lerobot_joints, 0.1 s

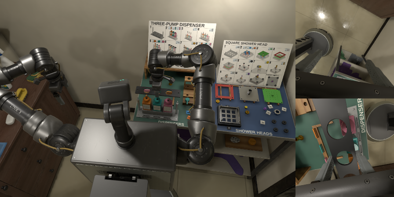R joints 111 7 -114 95 -66 17 91, 523 -68 1044, 1 0 -100, -100 5 -1, 53. L joints 149 60 -132 127 -84 28 -113, 380 420 1166, 0 0 -100, 99 16 0, 110. Torso joints 797. Base. Camera -260 -150 2057, 58 11 -81, 11 -99 -6
{"right_j1.pos": 110.5, "right_j2.pos": 7.1, "right_j3.pos": -114.2, "right_j4.pos": 95.4, "right_j5.pos": -66.4, "right_j6.pos": 17.5, "right_j7.pos": 90.5, "right_grip.pos": 49, "left_j1.pos": 149.2, "left_j2.pos": 60.1, "left_j3.pos": -132.3, "left_j4.pos": 127.4, "left_j5.pos": -83.8, "left_j6.pos": 27.7, "left_j7.pos": -112.7, "left_grip.pos": 100, "t1.pos": 797.2, "forward.pos": 0.0, "left.pos": 0.0, "turn_left.pos": 0.0}

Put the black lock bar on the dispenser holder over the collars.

{"right_j1.pos": 108.7, "right_j2.pos": 7.6, "right_j3.pos": -113.5, "right_j4.pos": 99.7, "right_j5.pos": -66.1, "right_j6.pos": 14.5, "right_j7.pos": 94.1, "right_grip.pos": 46, "left_j1.pos": 149.1, "left_j2.pos": 60.0, "left_j3.pos": -132.3, "left_j4.pos": 127.3, "left_j5.pos": -83.7, "left_j6.pos": 27.6, "left_j7.pos": -112.8, "left_grip.pos": 100, "t1.pos": 797.5, "forward.pos": 0.1, "left.pos": 0.0, "turn_left.pos": 0.0}
